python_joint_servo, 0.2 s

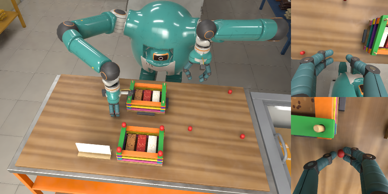R joints 127 57 -89 92 106 -84 46, 542 -114 29, 0 0 -100, 96 27 0, 16, tips 0 -16 146, 12 17 146, -12 16 147. L joints 146 87 -87 126 -57 94 -13, 372 210 149, 1 0 -100, 13 -99 0, 31, tips 0 25 146, 12 -23 147, -12 -23 147. Torso joints 376. Base. Camera 1143 159 839, -65 -15 -74, -23 97 0
right.servo_j([2.215, 0.989, -1.559, 1.610, 1.849, -1.462, 0.795])
right.gripper.move(0.016)
right.move_thumb(0.000, -0.016, 0.146)
right.move_index(0.012, 0.017, 0.146)
right.move_middle(-0.012, 0.016, 0.147)
left.servo_j([2.545, 1.522, -1.520, 2.199, -1.003, 1.640, -0.225])
left.gripper.move(0.031)
left.move_thumb(0.000, 0.025, 0.146)
left.move_index(0.012, -0.023, 0.147)
left.move_middle(-0.012, -0.023, 0.147)
torso.move(0.376)
base.move(0.000, 0.000, 0.000)

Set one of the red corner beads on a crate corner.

right.servo_j([2.214, 0.987, -1.560, 1.609, 1.848, -1.460, 0.796])
right.gripper.move(0.011)
right.move_thumb(0.000, -0.014, 0.146)
right.move_index(0.012, 0.014, 0.146)
right.move_middle(-0.012, 0.013, 0.147)
left.servo_j([2.545, 1.522, -1.520, 2.199, -1.003, 1.640, -0.226])
left.move_index(0.012, -0.024, 0.147)
